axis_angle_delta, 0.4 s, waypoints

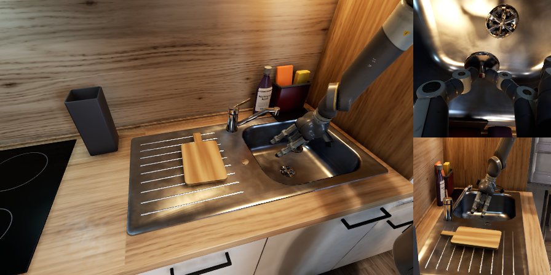R 628 -38 856, 34 2 -94, -5 100 0, 8, tips 0 -18 175, 30 105 172, 0 14 178, -30 105 172. Camera 83 497 1416, 76 -19 -62, -25 -97 -1

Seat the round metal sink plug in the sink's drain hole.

position: -3.8 3.6 -6.8; rotation: -0.01 0.02 -1.00 2.9; gripper: 0.0; thumb: 0.0 1.9 -0.9; index: 0.0 0.3 -0.2; middle: 0.0 -2.9 -1.5; ring: 0.0 0.3 -0.2
